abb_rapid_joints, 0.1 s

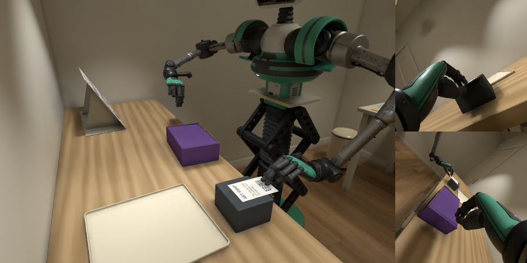R joints 64 69 -77 103 -41 46 91, 447 -152 160, 18 41 -89, 1 91 42, 0, tips 15 41 124, 23 50 125, 7 50 125, -10 42 60, -21 40 55. L joints 20 84 -83 101 -89 -76 163, 402 412 79, 89 -4 -44, -44 3 -90, 1, tips 15 -37 125, 24 -53 126, 6 -53 126, -10 -40 66, -21 -39 59. Torso joints 321. Base. Camera 830 833 475, -40 -83 -39, -90 44 1
T_ROB_R: MoveAbsJ [64.1,68.9,-77.0,103.0,-40.7,45.9,90.8], vmax, fine, tool0;
T_ROB_R: g_MoveTo 0.0;
T_ROB_R: Set_thumb [15.1,41.3,123.7];
T_ROB_R: Set_index [23.2,50.5,125.1];
T_ROB_R: Set_middle [6.6,49.9,124.6];
T_ROB_R: Set_ring [-10.0,41.6,60.0];
T_ROB_R: Set_little [-21.3,40.2,54.5];
T_ROB_L: MoveAbsJ [20.4,83.6,-82.8,101.0,-89.5,-75.6,162.8], vmax, fine, tool0;
T_ROB_L: g_MoveTo 1.0;
T_ROB_L: Set_thumb [15.3,-37.3,125.0];
T_ROB_L: Set_index [24.3,-53.3,126.2];
T_ROB_L: Set_middle [5.9,-53.4,125.7];
T_ROB_L: Set_ring [-9.8,-40.2,66.3];
T_ROB_L: Set_little [-21.0,-38.8,59.3];
Set_torso [320.5];
Set_base [0.0,0.0,0.0];

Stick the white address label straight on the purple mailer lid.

T_ROB_R: Set_thumb [15.2,44.2,122.7];
T_ROB_R: Set_index [22.6,48.5,124.3];
T_ROB_R: Set_middle [6.4,48.3,123.8];
T_ROB_R: Set_ring [-10.5,41.3,59.6];
T_ROB_R: Set_little [-20.6,40.4,54.8];
T_ROB_L: MoveAbsJ [20.4,83.6,-82.7,101.0,-89.5,-75.5,162.8], vmax, fine, tool0;
T_ROB_L: g_MoveTo 0.0;
T_ROB_L: Set_thumb [16.3,-50.3,120.0];
T_ROB_L: Set_index [22.4,-47.3,123.2];
T_ROB_L: Set_middle [5.9,-49.4,122.7];
T_ROB_L: Set_ring [-9.9,-40.2,63.3];
T_ROB_L: Set_little [-21.0,-39.8,57.3];
